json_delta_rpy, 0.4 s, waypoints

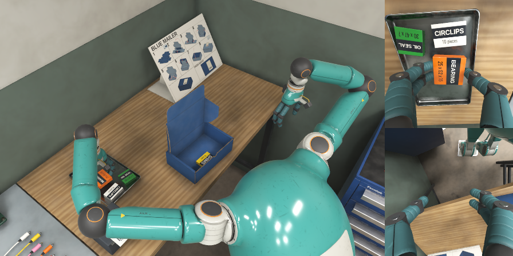R 276 -288 178, 1 0 -100, -2 100 0, 81, tips 0 -50 146, 12 48 147, -12 48 147. L 534 412 51, -1 0 -100, -21 98 0, 54, tips 0 36 145, 12 -35 146, -12 -35 147. Base. Camera -254 541 1053, 57 -40 -72, -58 -81 0

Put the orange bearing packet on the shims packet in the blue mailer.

{"right": {"position": {"x": -0.3, "y": -0.2, "z": 0.1}, "thumb": {"thumb_x": 0.0, "thumb_y": 0.2, "thumb_z": 0.0}, "index": {"index_x": 0.0, "index_y": 0.2, "index_z": 0.1}, "middle": {"middle_x": 0.0, "middle_y": 0.4, "middle_z": 0.0}}, "left": {"position": {"x": -41.7, "y": -45.6, "z": 49.7}, "grip": 0.31, "thumb": {"thumb_x": 0.0, "thumb_y": -9.2, "thumb_z": -1.4}, "index": {"index_x": 0.0, "index_y": 6.7, "index_z": -0.9}, "middle": {"middle_x": 0.0, "middle_y": 6.5, "middle_z": -0.9}}}
